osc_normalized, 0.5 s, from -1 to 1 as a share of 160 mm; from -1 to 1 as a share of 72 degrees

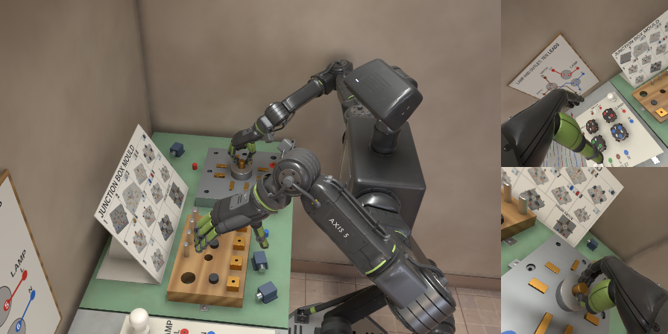R 405 -313 103, 2 0 -100, 100 3 2, 16, tips 14 31 124, 23 63 125, 6 62 124, -10 43 56, -22 42 51. L 351 389 471, 0 0 -100, -100 0 0, 96, tips 15 12 123, 21 -106 124, 4 -106 125, -13 -107 122, -28 -104 102. Base. Camera 278 1019 1173, 6 -77 -63, -99 -10 3

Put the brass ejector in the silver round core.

[0.000, 0.000, -0.055, 0.000, 0.000, 0.000, 0.98, -0.002, -0.020, 0.007, 0.001, 0.015, 0.006, 0.000, 0.007, 0.004, 0.000, 0.000, 0.000, 0.000, 0.000, 0.000, 0.000, 0.000, 0.000, 0.000, 0.000, 0.000, -1.00, 0.000, 0.000, 0.000, 0.000, 0.000, 0.000, 0.000, 0.000, 0.000, 0.000, 0.000, 0.000, 0.000, 0.000, 0.000, 0.000, 0.000, 0.000]
